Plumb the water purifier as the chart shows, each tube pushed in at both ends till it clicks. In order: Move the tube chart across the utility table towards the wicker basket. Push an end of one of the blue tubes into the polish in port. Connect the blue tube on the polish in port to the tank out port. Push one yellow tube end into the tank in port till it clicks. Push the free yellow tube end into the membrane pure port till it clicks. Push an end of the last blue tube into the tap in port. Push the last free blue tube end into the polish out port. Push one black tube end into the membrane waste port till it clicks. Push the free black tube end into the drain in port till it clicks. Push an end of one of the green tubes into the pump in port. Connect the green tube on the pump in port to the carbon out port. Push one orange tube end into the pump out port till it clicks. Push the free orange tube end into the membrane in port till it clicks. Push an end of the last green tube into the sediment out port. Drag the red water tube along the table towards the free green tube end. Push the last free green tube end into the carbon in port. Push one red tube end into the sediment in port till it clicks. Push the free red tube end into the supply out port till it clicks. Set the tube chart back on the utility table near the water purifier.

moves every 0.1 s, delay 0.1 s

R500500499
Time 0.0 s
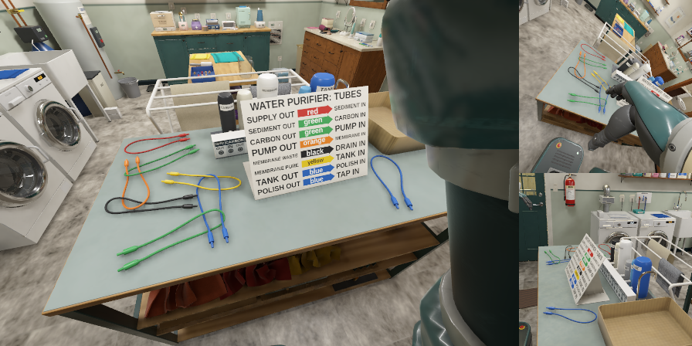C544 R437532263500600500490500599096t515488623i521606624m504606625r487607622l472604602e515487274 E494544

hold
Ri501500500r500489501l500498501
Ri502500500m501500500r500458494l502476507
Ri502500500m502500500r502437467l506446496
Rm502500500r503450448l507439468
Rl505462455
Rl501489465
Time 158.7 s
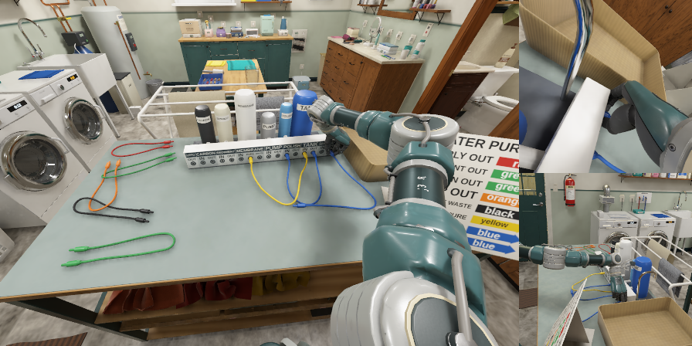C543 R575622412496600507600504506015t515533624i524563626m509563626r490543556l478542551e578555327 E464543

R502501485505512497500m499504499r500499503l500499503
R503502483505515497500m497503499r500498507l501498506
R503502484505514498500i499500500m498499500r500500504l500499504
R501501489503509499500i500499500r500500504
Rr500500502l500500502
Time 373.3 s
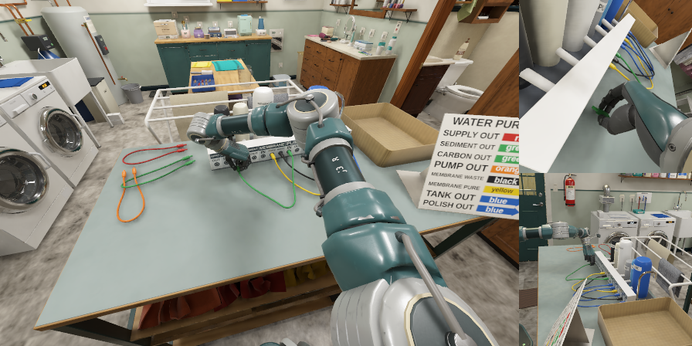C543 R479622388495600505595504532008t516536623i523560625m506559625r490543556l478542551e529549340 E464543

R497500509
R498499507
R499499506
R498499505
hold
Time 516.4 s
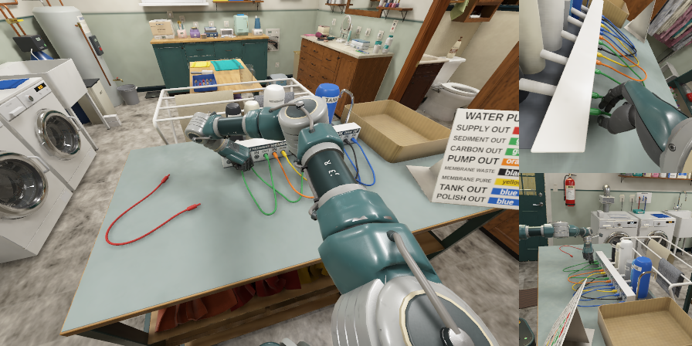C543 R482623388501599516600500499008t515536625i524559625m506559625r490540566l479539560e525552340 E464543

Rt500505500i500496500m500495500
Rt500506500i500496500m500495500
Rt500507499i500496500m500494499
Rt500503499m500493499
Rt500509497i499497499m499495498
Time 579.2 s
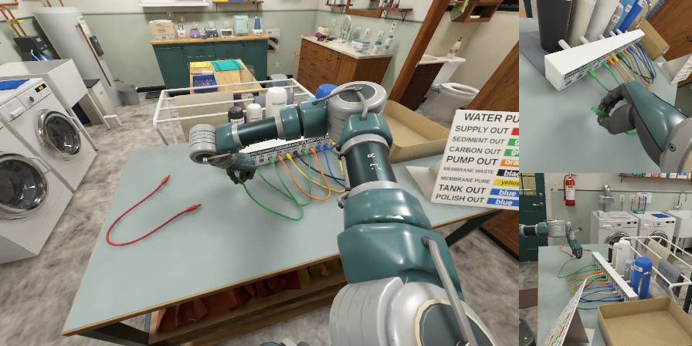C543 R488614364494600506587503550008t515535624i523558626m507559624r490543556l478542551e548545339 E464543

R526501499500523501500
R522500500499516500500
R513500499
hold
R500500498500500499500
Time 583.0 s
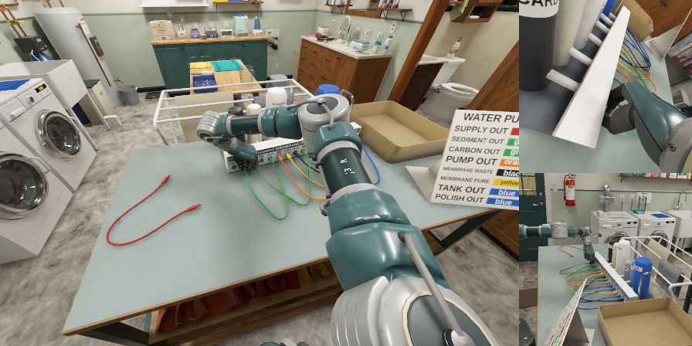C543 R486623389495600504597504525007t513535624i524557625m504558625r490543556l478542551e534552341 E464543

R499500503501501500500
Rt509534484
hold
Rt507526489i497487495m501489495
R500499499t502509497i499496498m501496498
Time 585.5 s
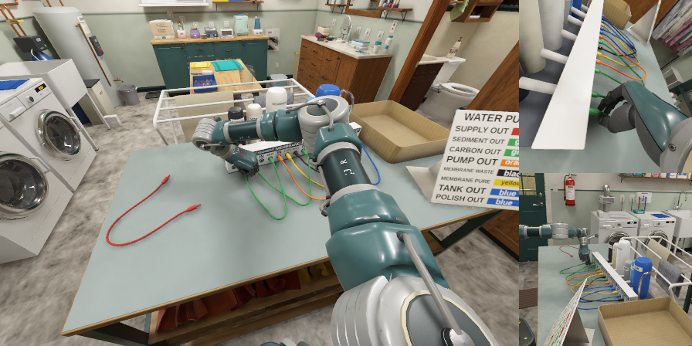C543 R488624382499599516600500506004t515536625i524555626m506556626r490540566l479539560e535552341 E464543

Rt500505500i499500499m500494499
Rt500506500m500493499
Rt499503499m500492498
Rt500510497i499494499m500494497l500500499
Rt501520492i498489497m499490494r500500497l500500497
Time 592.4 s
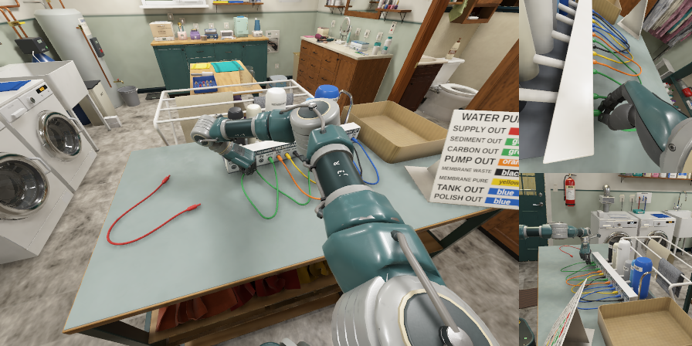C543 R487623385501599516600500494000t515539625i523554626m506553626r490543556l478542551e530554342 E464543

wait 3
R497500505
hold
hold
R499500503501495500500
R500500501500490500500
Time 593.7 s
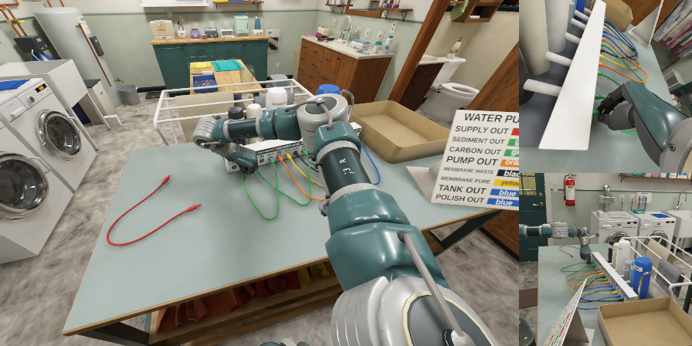C543 R488623384499599516600499508000t515538625i523554626m506553626r490543556l478542551e534551341 E464543

hold
Rt504538481i496481491m498481489
R500500499500501500500t503527487i498488494m499489492r500499502l500499501
R499500500500502500500t501504497i501506500m500504498r500499503l501498505
Rt500488499i501515500m500515499r500498508l500499506
R499500499t499484500i500517500m500515500r500499505l501498507
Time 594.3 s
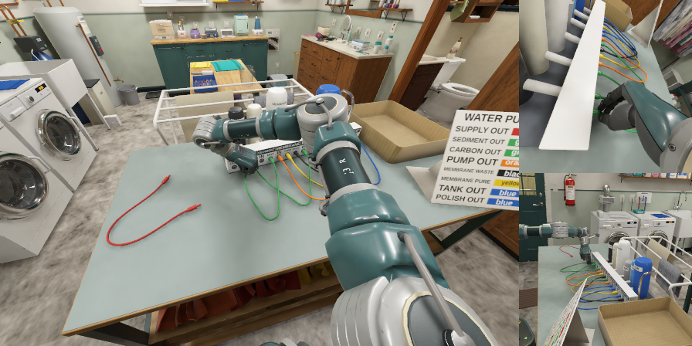C543 R488623384499599515600500506003t516538624i524557626m506557625r490542558l478540554e534552341 E464543

R499499498t499484500i499511499m500513500
R498497496500499500500t500493500i500503499m500504500r500500502
R500487493499495501500t500499500l500500501
R504478488497490501500i500499500r500500502
R510476477496486501500
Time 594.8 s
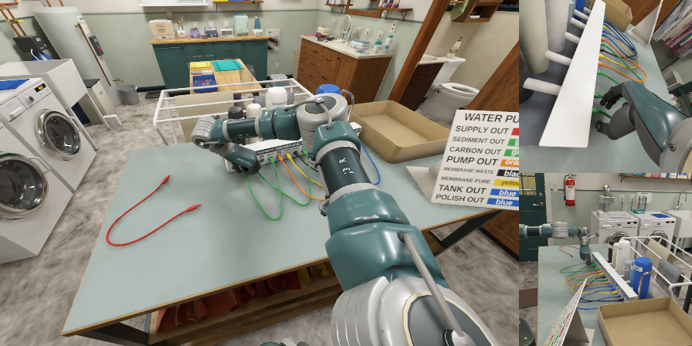C543 R488618381498599514599501513031t515524624i524570625m506570625r490541564l478539559e538549340 E464543

R514481467496484501500r500499501
R514486464496484501500r500499501
R512490469496487500500
R506495481497492500500
hold
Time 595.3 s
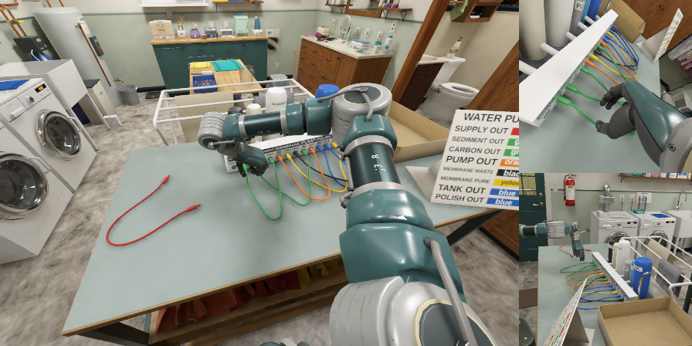C543 R494612368494600507593503535031t515524624i524569625m506570625r490540566l478539559e552545338 E464543

hold
R500499499
hold
hold
hold
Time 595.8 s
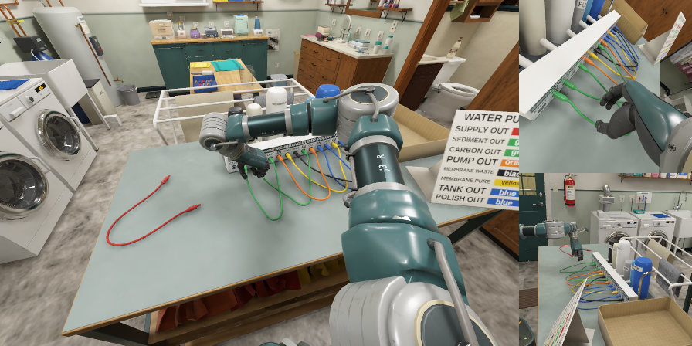C543 R494612367494600506593504537031t515524624i524569625m506570625r490540566l478539559e552545338 E464543

R487501493500507500500e483491502
R474502487500514501500e466488504
R464502483500521502500e457489504
R463502482500525503500e459493502
R465502482500527504500
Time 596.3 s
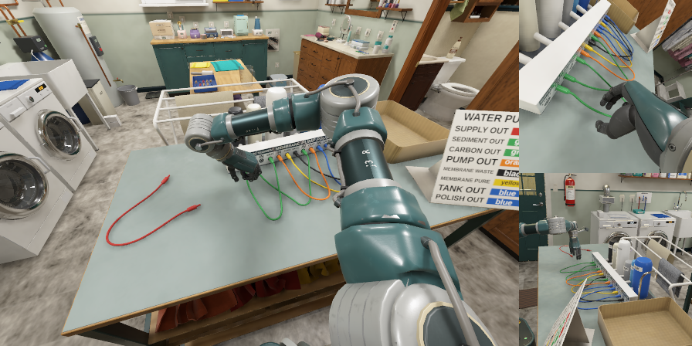C543 R481613361493599508599506510031t515524624i524569625m506570625r490540566l478539559e536541339 E464543

R467502483499528505500
R469501484499528504500
R469501485499528503500
R469502484498528501500
R468502485498528500500
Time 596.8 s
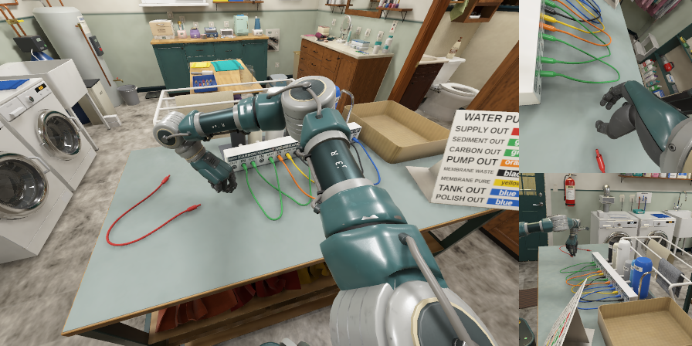C543 R465614353492599510591511460031t515524624i524569625m506570625r490540566l478539559e521545339 E464543

R468502485498528500500
R467502484498528500500
R464502483497527499500
R463503482496525498500
R465502484496518496500
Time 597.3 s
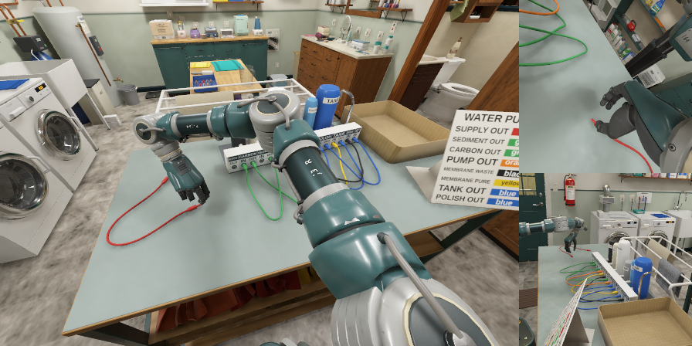C543 R449615346498600507565507424031t515524624i524569625m506570625r490540566l478539559e505551336 E464543

R472502487497511494500
R484501492
R495500496
R501499499500500500500
hold
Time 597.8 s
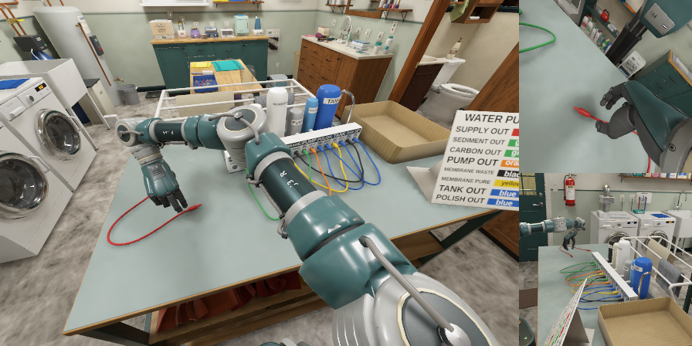C543 R440616342505600504553500415031t515524624i524569625m506570625r490540566l478539559e496554332 E464543

hold
hold
hold
hold
R507507503t500505500i500496500m500495500
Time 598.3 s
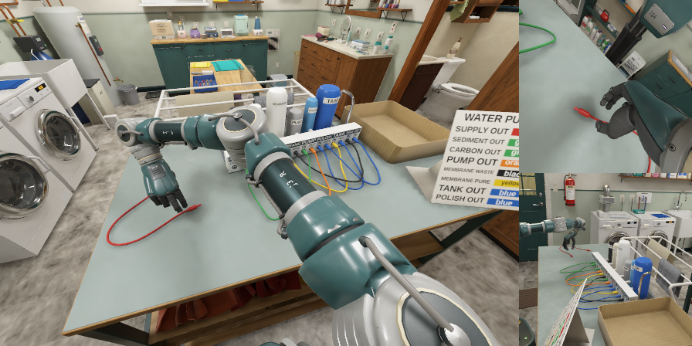C543 R440616342506600503553500415031t515524624i524569625m506570625r490540566l478539559e495554332 E464543

R512515507500499500500
R514520508i500495500m500495500
R512519506t500501500i500499500m500499500
R507517503t501506499i500497499m500497499r500500499l501500499
R502514500t500501500i500498500m500499500r500500501l501500500
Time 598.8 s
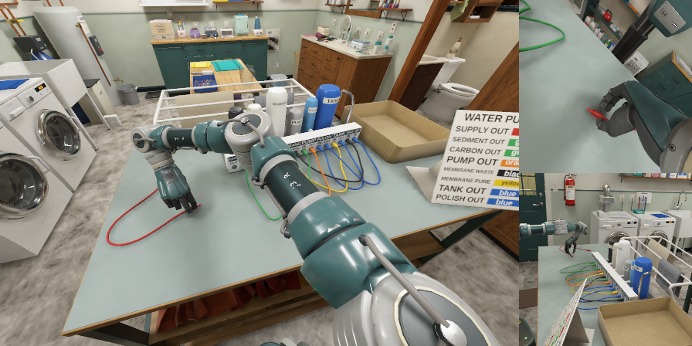C543 R445625345505600503554500416020t515529624i524564625m506564625r490540566l479539559e499558334 E464543

R500513499t500503499i500498500m500498499r500501500
R500510499t501509497i499495499m500495498r500500498l500501498
R500505498t500502500i500499500m500499500r500499500l500501500
Rt500507498i499497499m500497499r500500499l500500499e497498498
Rt501513496i499494498m499495498r500500497l500500498
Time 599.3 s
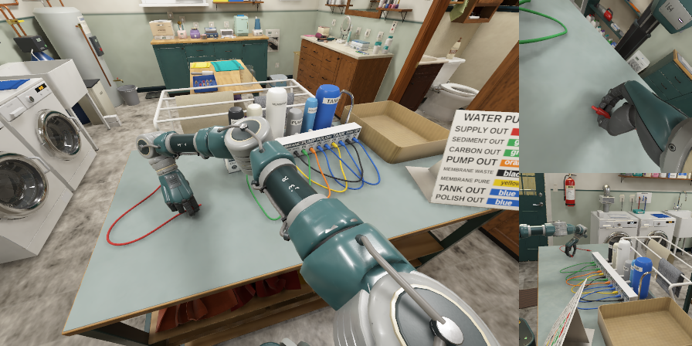C543 R445630346506600503554500416011t516535623i523561625m506561624r490540565l479539558e498560334 E464543

Rt501515495i499493498m499494498r500500497
Ri499492498m500493498r500500497l501501497
Rr500500497
Rt501514495i499491497m500493497l501501498
Rm499493497r500500497l500500498
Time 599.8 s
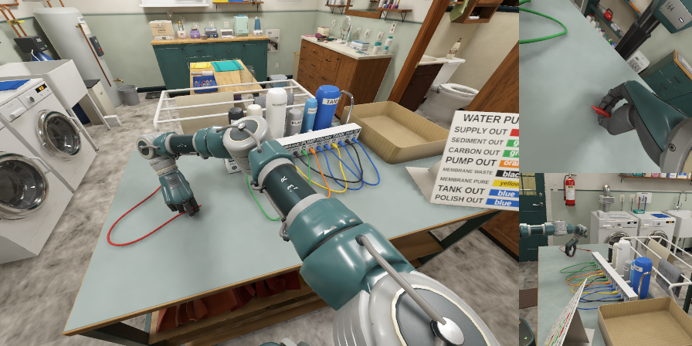C543 R445630346506600503554500416009t516536623i523560625m506560624r490540560l479541554e497560334 E464543

Rl500500498
R500499499
R503487501502500502500t501515495i499492498m500493498r500501498l500501498
R505473503503500505500
R506461505505497509500
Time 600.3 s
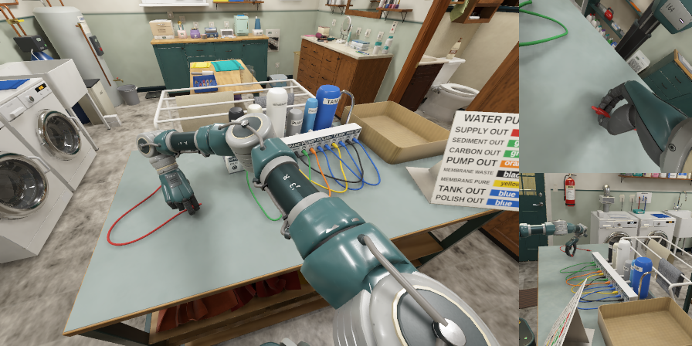C543 R446625347502600505554503416009t516536623i524560625m506560624r490541557l479541552e502556335 E464543

R506458506507491510500t501516494i498491497m499491496r499501499
R503459508508483509500
R500462509507476507500
R498466509507472504500i499491497m500492497r500502499
R499468509507471503500
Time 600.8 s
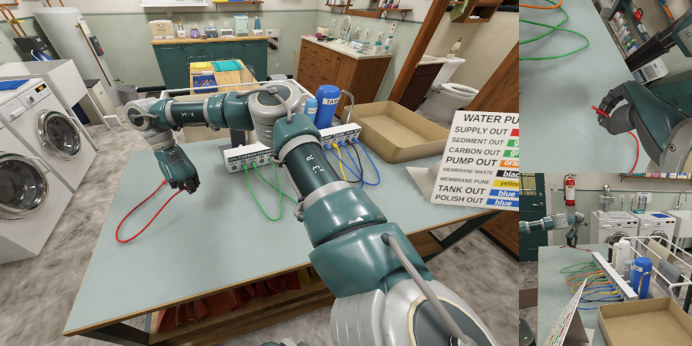C543 R446603353483597515579523444008t515536623i523560625m506559625r490542556l478541551e510542336 E464543

R498470508507471502500e501472492
R498471509507471501500e500471491
R497472508507471500500e500478493
R496473508506471499500e502482494
R496474508506471498500e501485495
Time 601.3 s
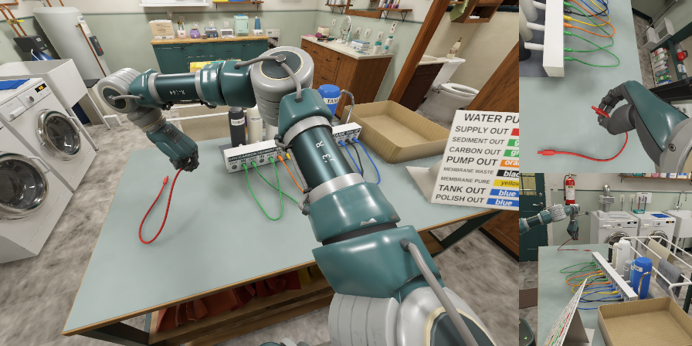C543 R445588358474595514596527494008t515536623i523560625m506559625r490543556l478541551e511529333 E464543

R495474508506471497500e501485494
R494473507506472496500e500487494
R493472507506472494500e499488494
R493472507505471493500e499487494
R492472508504471493500e499487493
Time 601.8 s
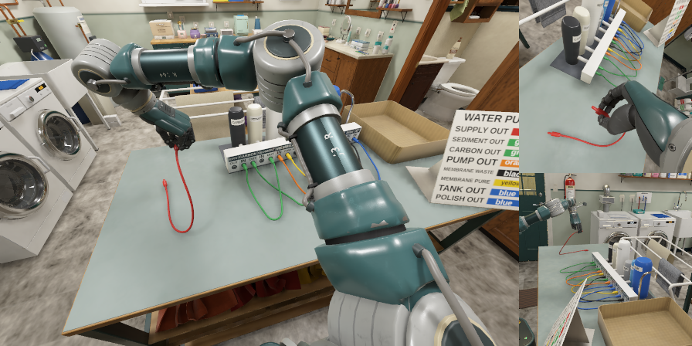C543 R442576362476597511590518540008t515536623i523560625m506559625r490543556l478541551e512522330 E464543

R491470508504472493500
R490469508504472492500
R489467508503471492500
R488466509503471492500m500491495
R487464509502471492500
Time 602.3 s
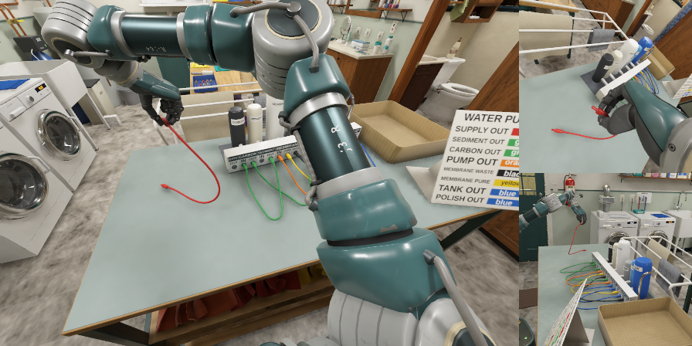C543 R436557368487599506555503584008t515536623i523559625m507559624r490543556l478541551e511515326 E464543

R486463509501471493500
R485461509500472494500
R485460509500473496500
R486464508500480497500
R489472506500488499500
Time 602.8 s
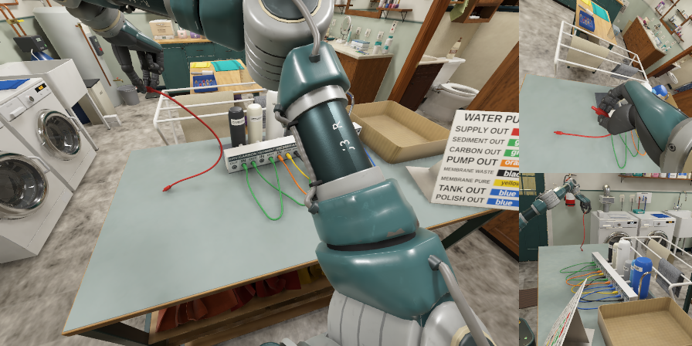C543 R429538373494600500515500599008t515536623i523559625m507559624r490543556l478541551e507511322 E464543

R493485502500494499500
R498495499501498500500
hold
hold
hold
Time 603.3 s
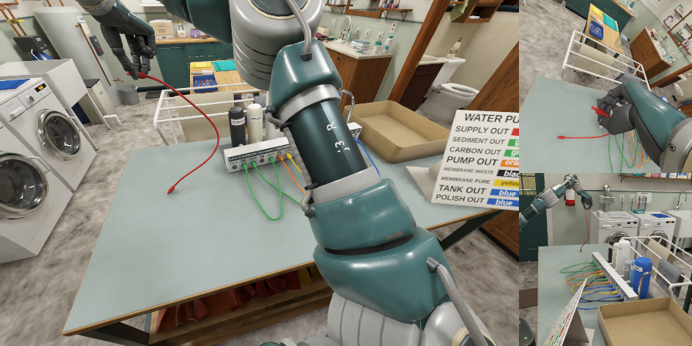C543 R428536374494600501512500599008t515536623i523559625m507559624r490543556l478541551e505511320 E464543

hold
hold
Rt502517494i499493498m499491496
hold
hold
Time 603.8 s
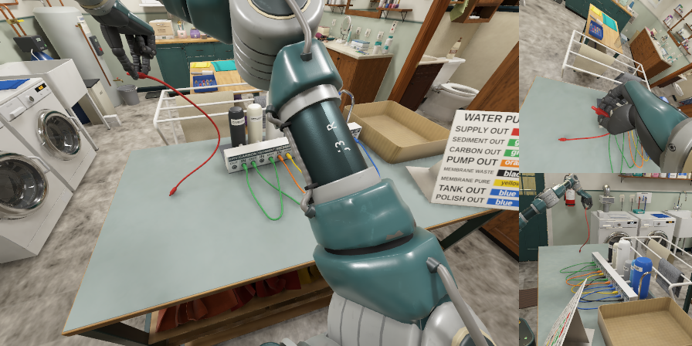C543 R428536374494600501512500599008t516536623i524560625m507559624r490543556l478541551e505511320 E464543

hold
hold
R509508491
R519517484
R529525479
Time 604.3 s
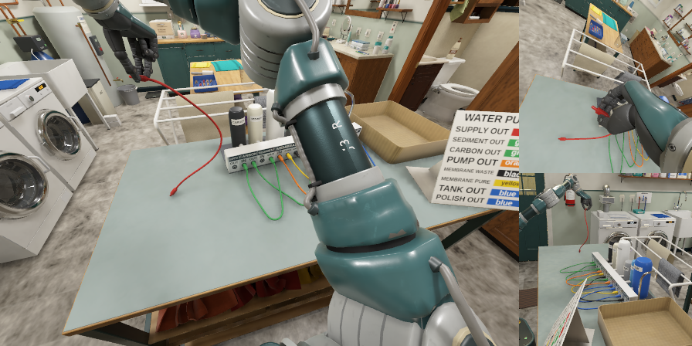C543 R434541370494600501512499599008t516536623i524560625m507559624r490543556l478541551e512510323 E464543

R532528478
R534531479e542504510
R534533481
R535533484499505499500
R535533487499510499500
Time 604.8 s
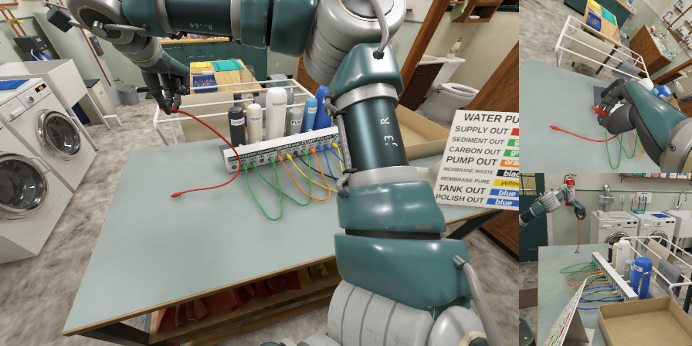C543 R451558361494600502516499599008t516536623i524560625m507559624r490543556l478541551e533513328 E464543

R536533489499514500500
R537534491499516500500
R537534493499518500500
R537533495499519500500
R537533497499520500500e518512503
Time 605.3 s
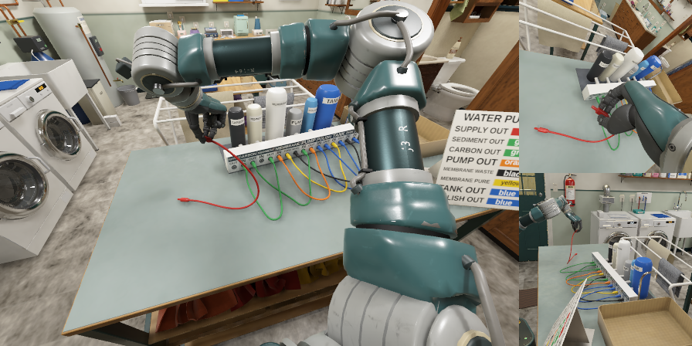C543 R471575358493600503546501589008t516536623i524560625m507559624r490543556l478541551e545520331 E464543

R537533499499520500500
R536533500499521500500
R537534503499521500500
R537534505499520500500
R537533507499519500500
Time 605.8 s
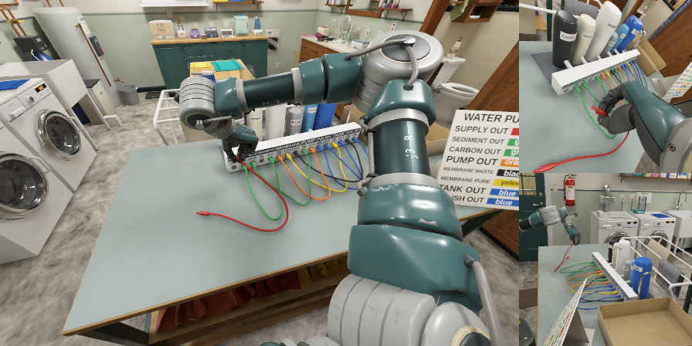C543 R490593360493600504575503566008t516536623i524560625m507559624r490543556l478541551e555528332 E464543

R536532509500519500500
R535533512500518500500e518516500
R535532514500516500500
R534531515500514500500
R529527513500509500500
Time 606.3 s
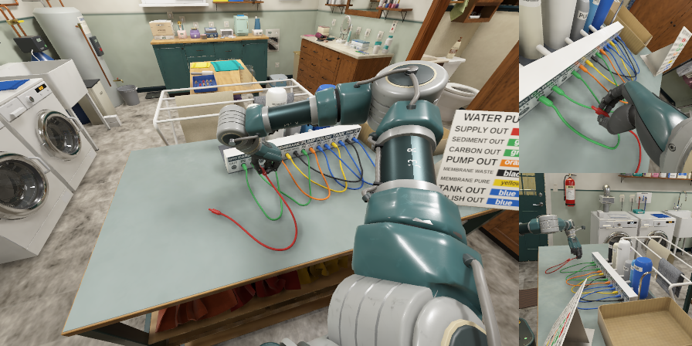C543 R509610368494600505591504542008t516536623i524560625m507559624r490543556l478541551e564537332 E464543

R523521510501504500500
R512510505
R504503501
hold
hold
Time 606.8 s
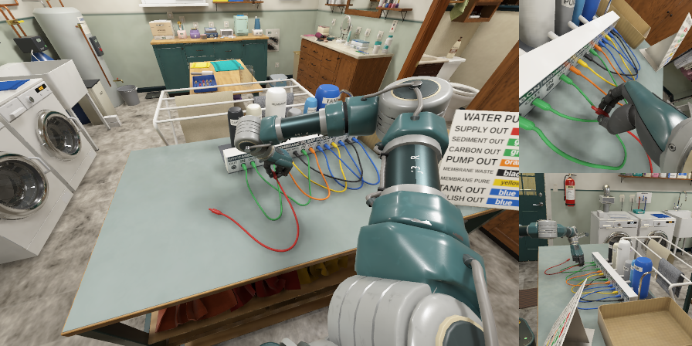C543 R513615371494600506591503541008t516536623i524560625m507559624r490543556l478541551e568541331 E464543

hold
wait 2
R495505511499500500500
R490511523e484509509
R487515531499500499500e476511512
R488514531499500499500
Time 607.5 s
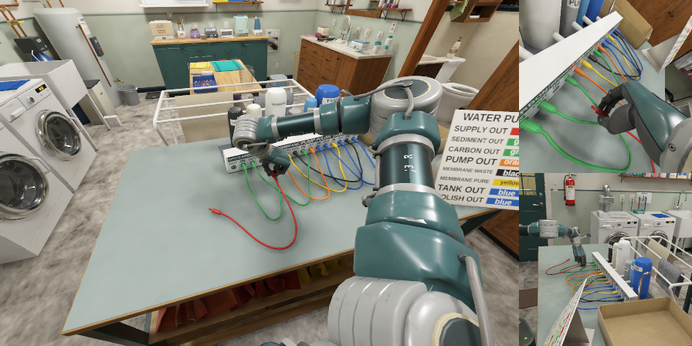C543 R510618377494600505591504540008t516536623i524560625m507559624r490543556l478541551e561543335 E464543

R489510528
R492506521
R495502511
R498500503
hold
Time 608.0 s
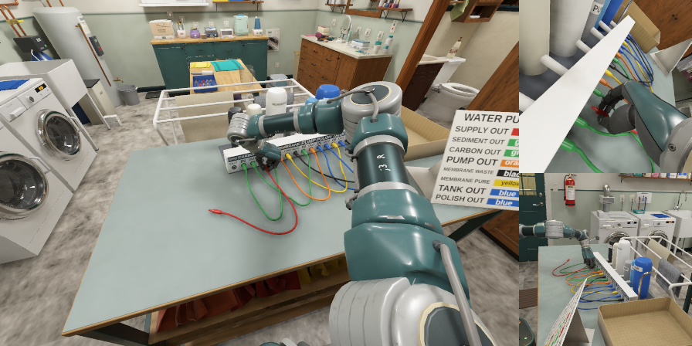C543 R506622388495600504591504541008t516536623i524560625m507559624r490543556l478541551e554545337 E464543

hold
R499500503
R497500508
R496500509
R497499507
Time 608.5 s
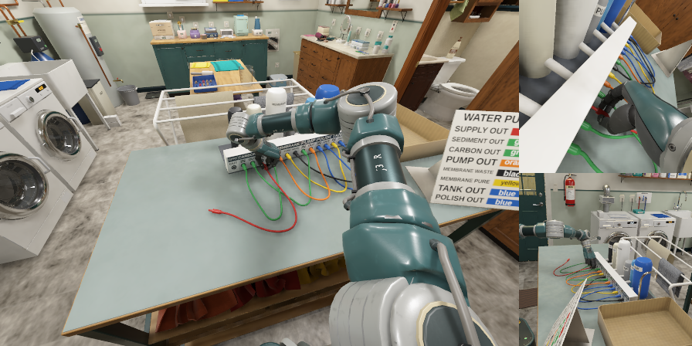C543 R505623391495600504591504541008t516536623i524560625m507559624r490543556l478541551e552545338 E464543

R498499505
R498499504
R498499502
hold
hold
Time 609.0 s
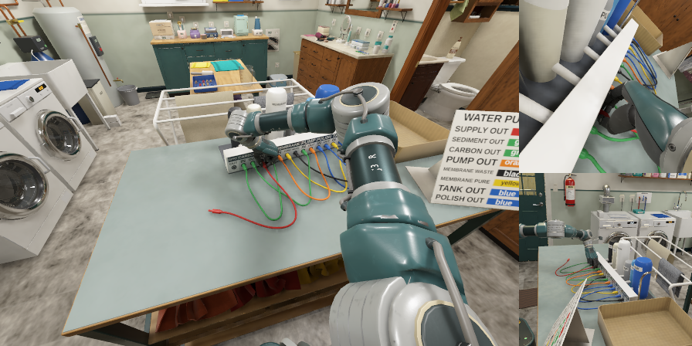C543 R504623393494600504591504541008t516536623i524560625m507559624r490543556l478541551e550546338 E464543

hold
Rt502525489i498488496m499486493
R500499499501501500500t503530486i498486495m499484492
R499499500501502500500t503531485i497485494m498483491
R498499502500503500500
R497499504500504500500
R498499505501505500500t505532484
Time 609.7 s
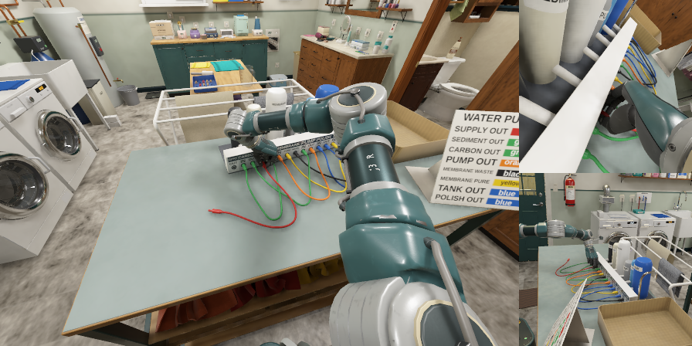C543 R504623395495600504593503536007t513536623i522559625m502557624r490543556l478541551e548546339 E464543

R498499504
R499500503
hold
hold
R499500502500501500500t508537480i499483493m503482490
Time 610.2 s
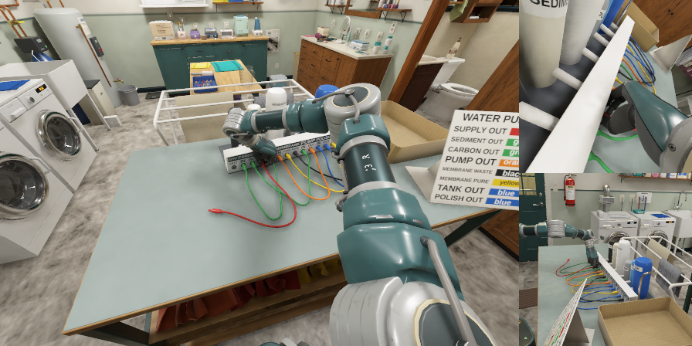C543 R503623396495600505594503534007t512536623i522558625m502558624r490543556l478541551e547546340 E464543

R499500503t509541475i498480491m503479488
R498499503501502501500t509542474m501478487
R498499502501503501500t508543474i497479491m498477487
Rt509542474
hold
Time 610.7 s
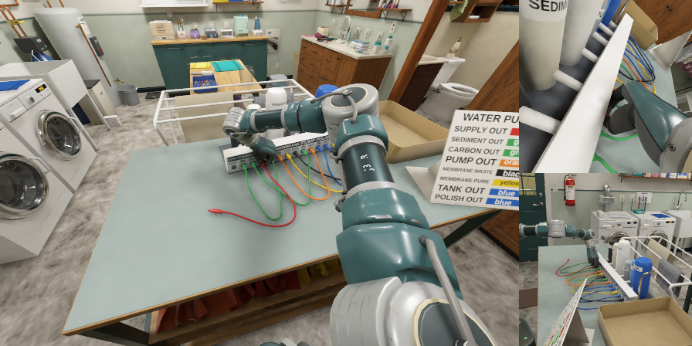C543 R503622396494600505595504531006t512537623i517558625m505558624r490543556l478541551e546546339 E464543

hold
R500500499t508534483i503483493m500483491
R501500498t503512496i502494498m500494497
Rt500499500i499500500m499500500
R500500498i498501500m499501500
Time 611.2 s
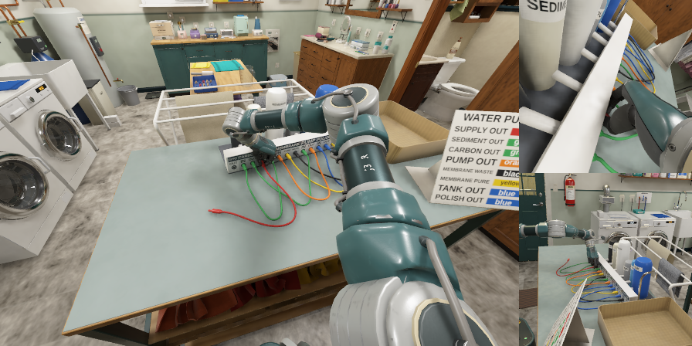C543 R503622396494600505595504531009t512534624i518559625m504559625r490543556l478541551e546546339 E464543

R500500497501501500500t500499500i498502500m500502500
R500500495501503499500t500499500i499502500m500502500
R502501490503508499500t501494500i501506500m500505500r500498502l500499502
R504502485505514499500t502494500i503505500m501504500r500499504l501497503
R505501482506516498500t502496500i504503500r500497505l500498505
